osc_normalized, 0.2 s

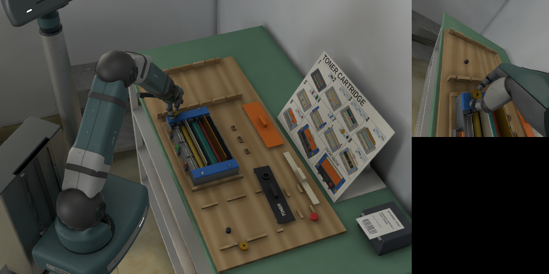R -1 620 81, 0 0 -100, -8 100 0, 15, tips 14 26 125, 15 67 126, 6 45 69. Base. Camera 674 -641 1386, -29 65 -71, 92 40 0

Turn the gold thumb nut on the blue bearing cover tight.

[0.000, 0.000, 0.000, 0.000, 0.000, 0.000, 0.66, -0.056, 0.013, 0.000, 0.060, -0.013, 0.000, 0.000, 0.000, 0.000, 0.000, 0.000, 0.000]
